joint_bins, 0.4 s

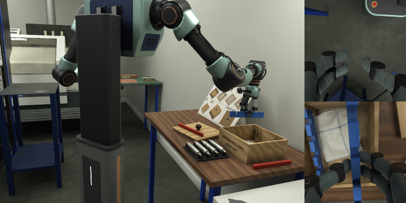R joints 14 39 82 41 -101 -55, 456 -478 186, -5 5 -100, 64 77 0, 5, tips 0 -11 144, 12 11 146, -12 11 146. L joints -21 21 123 20 -99 12, 299 299 138, 1 0 -100, -100 0 -1, 18, tips 0 18 145, 12 -17 147, -12 -17 147. Torso joints 936. Base. Camera -785 -692 525, 82 52 -24, 55 -84 3

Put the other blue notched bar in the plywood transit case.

125 130 131 131 129 130 0 128 128 128 128 128 128 128 128 128 126 129 130 129 129 129 36 128 128 128 128 128 128 128 128 128 128 124 127 130
